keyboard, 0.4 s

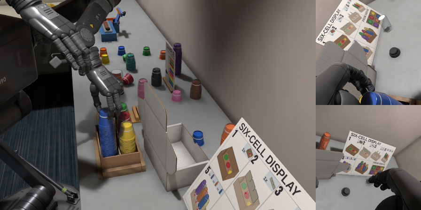R -212 306 664, 0 100 0, 94 0 -34, 96, tips 15 -12 123, 21 106 124, 4 106 125, -13 107 122, -28 104 102. L -152 521 781, -1 100 0, -79 -1 61, 33, tips 15 -20 125, 23 -68 125, 6 -68 125, -10 -42 56, -22 -42 51. Base. Camera 745, 0 54 84, 100 0 0

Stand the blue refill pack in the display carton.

L> f26 x15
